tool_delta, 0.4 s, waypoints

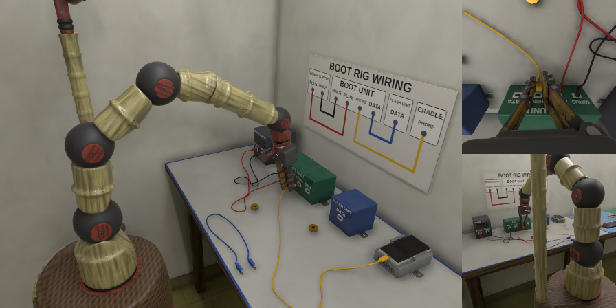R 202 653 1028, 20 97 11, -48 0 88, 14. Base. Camera 1529, -1 45 89, 100 2 0

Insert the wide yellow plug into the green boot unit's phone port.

R493498501500500501493 B500500500
